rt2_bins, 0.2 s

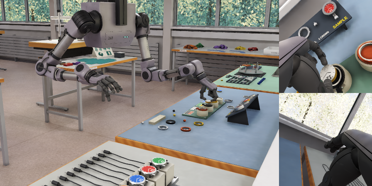R 363 -300 190, 61 13 -78, 79 -16 59, 96, tips 15 -12 123, 26 105 124, 5 106 125, -16 106 122, -40 102 103. L 525 308 66, 0 0 -100, -98 -20 0, 18, tips 16 -23 109, 23 -67 110, 5 -45 63, -12 -42 56, -28 -40 51. Base. Camera 1444 -1272 563, -66 71 -24, 73 68 1

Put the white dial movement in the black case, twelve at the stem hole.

0 128 128 128 128 128 128 0 128 128 128 128 128 128 128 128 128 128 128 128 128 128 128 128 128 128 128 128 128 248 128 128 128 128 128 128 128 128 128 128 128 128 128 128 128 128 128 128
